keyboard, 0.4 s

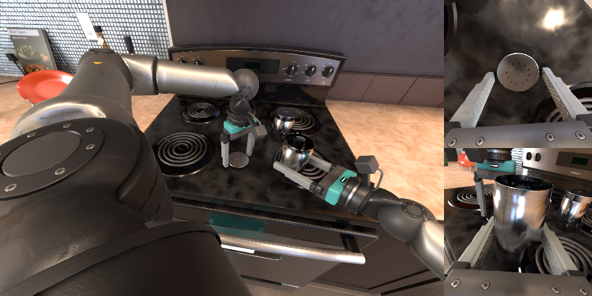R 172 324 311, -61 17 78, 79 0 61, 65. L 49 384 380, 1 100 0, -85 1 -53, 80. Camera 1325, 0 67 74, 100 0 0

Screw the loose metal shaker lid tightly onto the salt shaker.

R> x11 L> f1 x26
